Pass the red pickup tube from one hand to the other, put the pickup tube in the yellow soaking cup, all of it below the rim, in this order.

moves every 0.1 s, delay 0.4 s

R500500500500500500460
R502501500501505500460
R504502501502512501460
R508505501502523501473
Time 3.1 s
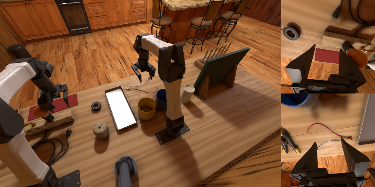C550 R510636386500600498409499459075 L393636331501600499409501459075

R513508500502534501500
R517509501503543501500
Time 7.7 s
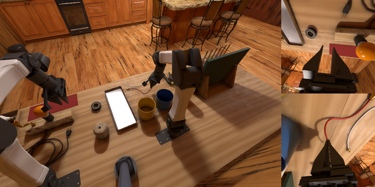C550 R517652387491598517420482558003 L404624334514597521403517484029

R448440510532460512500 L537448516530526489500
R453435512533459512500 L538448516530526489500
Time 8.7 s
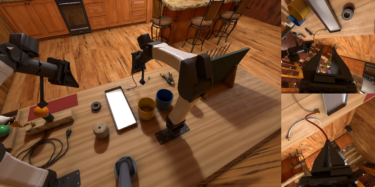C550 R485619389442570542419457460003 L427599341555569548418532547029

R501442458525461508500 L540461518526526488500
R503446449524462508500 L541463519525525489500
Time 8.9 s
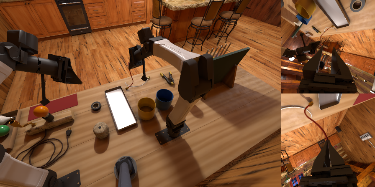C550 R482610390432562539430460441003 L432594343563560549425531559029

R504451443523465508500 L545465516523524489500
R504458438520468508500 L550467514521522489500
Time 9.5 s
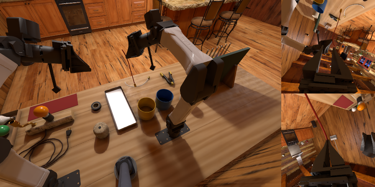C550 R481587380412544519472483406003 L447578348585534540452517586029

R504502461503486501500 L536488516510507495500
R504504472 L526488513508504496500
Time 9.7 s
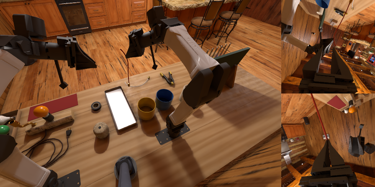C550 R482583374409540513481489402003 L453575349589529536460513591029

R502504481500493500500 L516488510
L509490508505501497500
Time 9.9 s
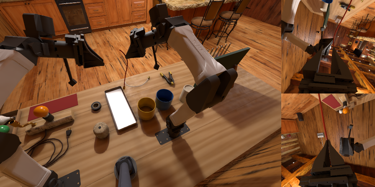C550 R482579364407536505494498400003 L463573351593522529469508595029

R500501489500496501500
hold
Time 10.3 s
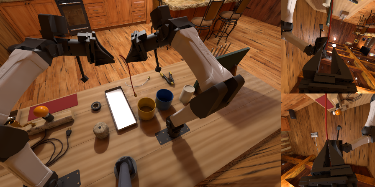C550 R483578357407536498503501400003 L471572353595517524475503597029

hold
hold
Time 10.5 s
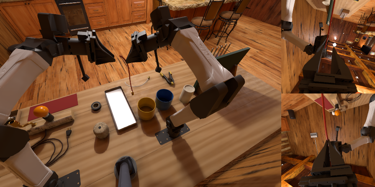C550 R484579356407536497504501400003 L472570354596516525475501597029

hold
hold
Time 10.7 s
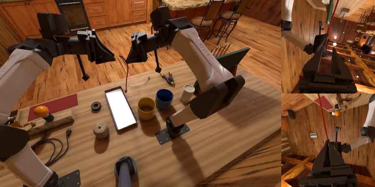C550 R484579356407536496504501400003 L472570354596515525475500597029

hold
hold
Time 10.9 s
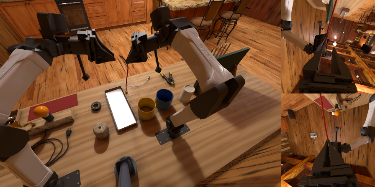C550 R484579355407536496504501400003 L472570354596515525475500597029

L505499502501497498500
L508497500502494496500
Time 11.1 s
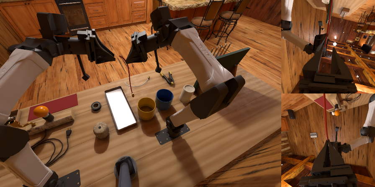C550 R484579355407536496504501400003 L472570354596515525475500597029

L511497497503490494500
L514492492504487491500
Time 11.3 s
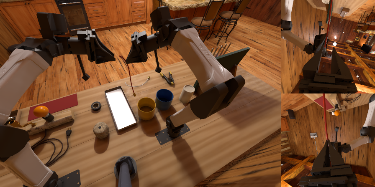C550 R484579355407536496504501400003 L472570354596515525475500597029

L516481493508485489500
L517475499510484488500
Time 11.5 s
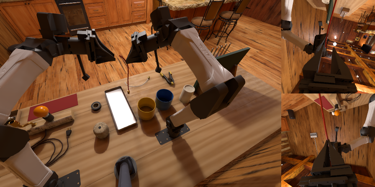C550 R484579355407536496504501400003 L472569354596515525475500597029

L517477507509486490500
L515485513507488492500
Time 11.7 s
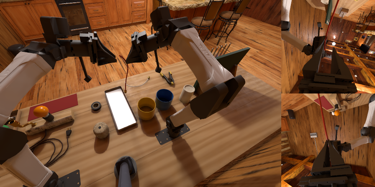C550 R484579355407536496504501400003 L474573355595515527472503596029

L510491514504491494500
hold
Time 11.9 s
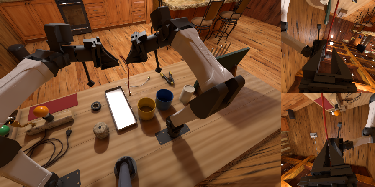C550 R484579355407536496504501400003 L475575353594514531469504595029

hold
hold
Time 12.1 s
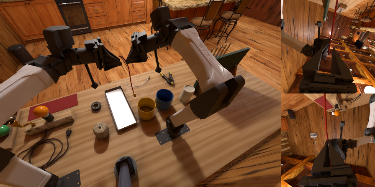C550 R484579355407536496504501400003 L479572352592507538462502592029

hold
hold
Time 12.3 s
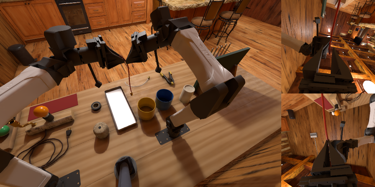C550 R484579355407536496504501400003 L481571354591504542458501591029

hold
hold
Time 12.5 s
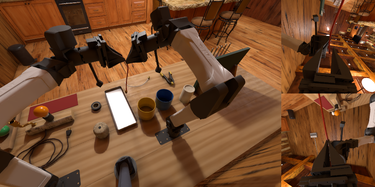C550 R484579355407536496504501400003 L481570355590502544456500590029

hold
hold
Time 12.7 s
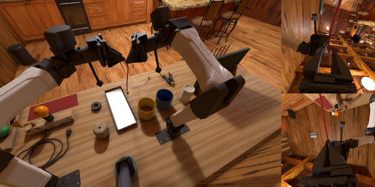C550 R484579355407536496504501400003 L481569355590501544456500590029

hold
hold
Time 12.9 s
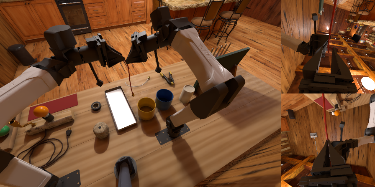C550 R484579355407536496504501400003 L481569355589501545455500589029

hold
hold
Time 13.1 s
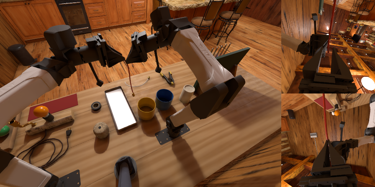C550 R484579355407536496504501400003 L481569355589501545455500589029

hold
hold
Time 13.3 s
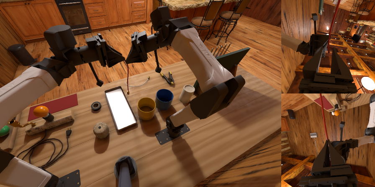C550 R484579355407536496504501400003 L481569355589501545455500589029

hold
hold
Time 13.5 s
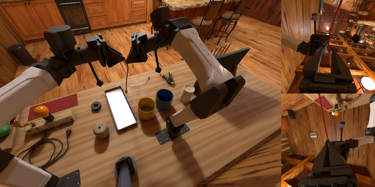C550 R484579355407536496504501400003 L481569355589501545455500589029

hold
hold
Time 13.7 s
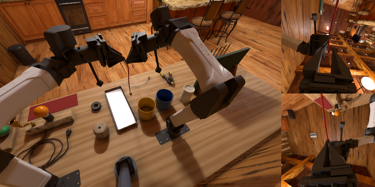C550 R484579355407536496504501400003 L481569355589501545455500589029

hold
hold
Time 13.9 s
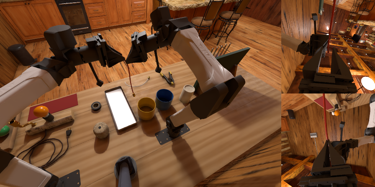C550 R484579355407536496504501400003 L481569355589501545455500589029

hold
hold
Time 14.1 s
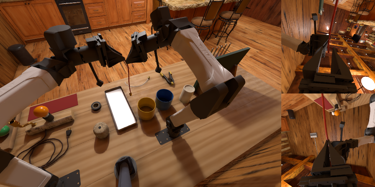C550 R484579355407536496504501400003 L481569355589501545455500589029

hold
hold
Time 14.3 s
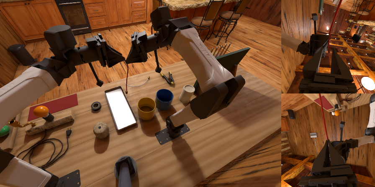C550 R484579355407536496504501400003 L481569355589501545455500589029

hold
hold
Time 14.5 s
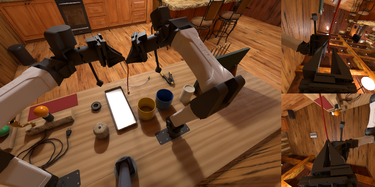C550 R484579355407536496504501400003 L481569355589501545455500589029

hold
hold
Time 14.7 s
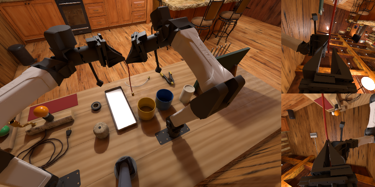C550 R484579355407536496504501400003 L481569355589501545455500589029

hold
hold
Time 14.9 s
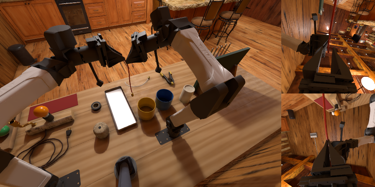C550 R484579355407536496504501400003 L481569355589501545455500589029

hold
hold
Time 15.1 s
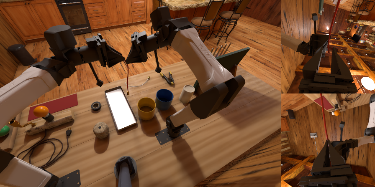C550 R484579355407536496504501400003 L481569355589501545455500589029

hold
hold
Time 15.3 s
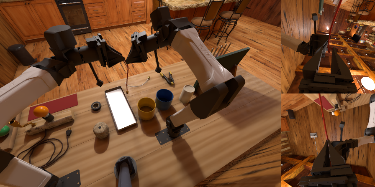C550 R484579355407536496504501400003 L481569355589501545455500589029

L501504501499500500470
L501503500
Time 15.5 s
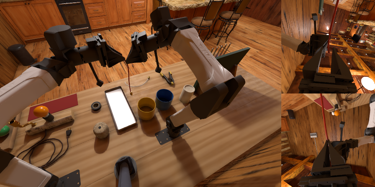C550 R484579355407536496504501400003 L481569355589501545455500589029

L501503499
hold
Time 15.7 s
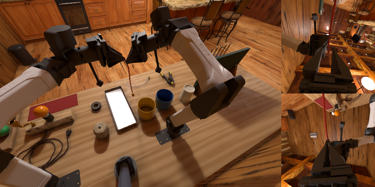C550 R484579355407536496504501400003 L481569355589501545455500589029

hold
hold
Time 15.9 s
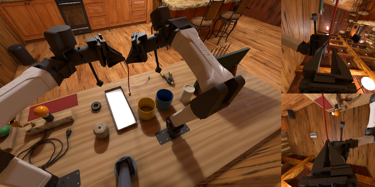C550 R484579355407536496504501400003 L481569355589501545455500589023

hold
hold
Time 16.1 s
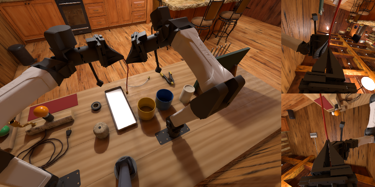C550 R484579355407536496504501400003 L481569355590501544455500590003

hold
hold
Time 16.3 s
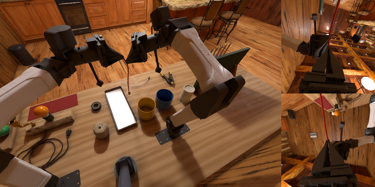C550 R484579355407536496504501400003 L481569355590501544456500590003

hold
hold
